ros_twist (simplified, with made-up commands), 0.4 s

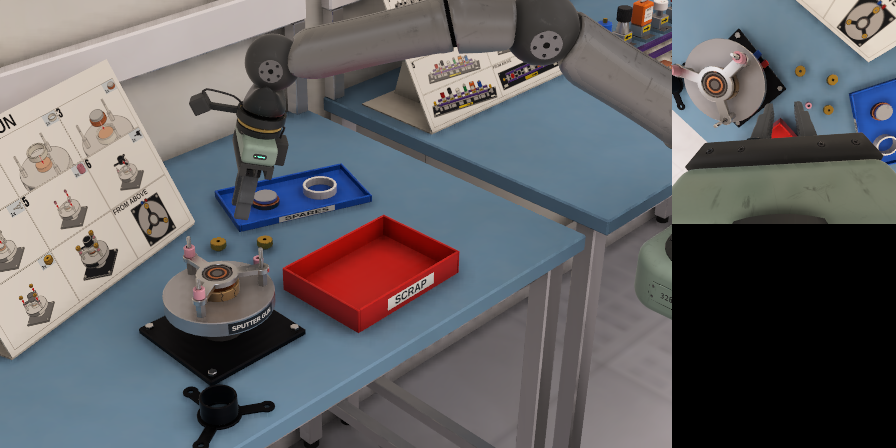R 596 -465 1005, 21 -14 -97, -56 -83 0, 29. Base. Camera 1445 669 1810, -58 -63 -51, -73 68 -2

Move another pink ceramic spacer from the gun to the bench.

twist: {linear: {x: 0.176, y: 0.116, z: 0.090}, angular: {x: -0.21, y: -0.28, z: -0.25}}
gripper: {position: 0.029}
cmd_vel: {linear: {x: 0.000, y: 0.000}, angular: {z: 0.000}}
